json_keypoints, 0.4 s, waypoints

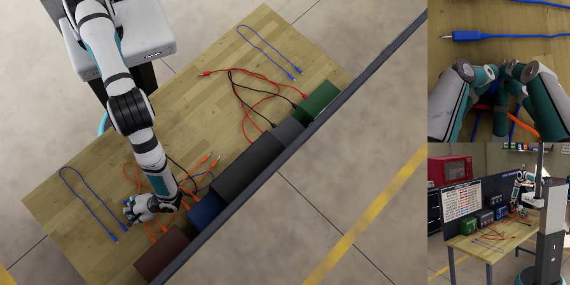R 550 -136 24, -17 -64 -75, -86 47 -21, 14, tips 0 -13 147, 13 -4 146, 9 12 147, -8 16 148, -16 -7 148. Base. Camera 783 59 1351, -27 15 -95, 37 93 4
{"arm": {"points": [570.2, -58.5, 113.6, 564.4, -143.7, 27.6, 535.2, -127.6, 20.4], "thumb": [0.0, -13.3, 146.6], "index": [12.8, -4.3, 146.5], "middle": [8.7, 11.7, 146.8], "ring": [-7.7, 15.6, 147.8], "little": [-15.8, -7.5, 147.9]}, "base": [0.0, 0.0, 0.000]}

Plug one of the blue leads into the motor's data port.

{"arm": {"points": [569.4, -58.1, 113.4, 562.0, -143.0, 27.6, 536.4, -129.2, 21.3], "thumb": [0.0, 8.4, 130.6], "index": [-17.9, 5.4, 122.1], "middle": [-10.7, -14.3, 122.2], "ring": [11.3, -14.8, 121.6], "little": [17.6, 6.5, 121.7]}, "base": [0.3, -0.7, 0.000]}
